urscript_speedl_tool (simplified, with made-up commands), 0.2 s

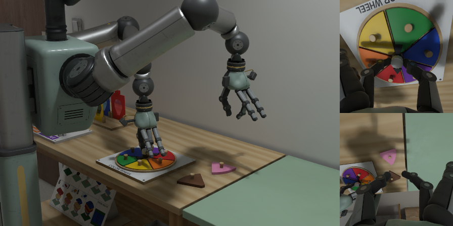R 214 446 1464, 0 100 0, 68 1 -74, 24, tips 0 -21 144, 23 103 129, 0 20 147, -23 103 129. L -88 610 1548, 2 100 -6, -45 7 89, 22, tips 0 22 145, 23 -102 130, 0 -17 146, -23 -99 133. Base. Camera 664, 0 29 96, 100 0 0

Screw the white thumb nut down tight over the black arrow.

right: speedl(in_tool([0.000, 0.000, 0.000, 0.00, 0.00, 0.00]), a=5)
right: rq_move(206)
right: set_thumb([0.000, 0.000, 0.000])
right: set_index([0.000, 0.000, 0.000])
right: set_middle([0.000, 0.000, 0.000])
right: set_ring([0.000, 0.000, 0.000])
left: speedl(in_tool([0.001, 0.004, 0.002, 0.01, 0.18, 2.16]), a=5)
left: rq_move(244)
left: set_thumb([0.000, -0.041, -0.020])
left: set_index([0.000, 0.005, 0.005])
left: set_middle([0.000, 0.058, -0.033])
left: set_ring([0.000, 0.031, 0.026])
set_base([0.000, 0.000, 0.00])
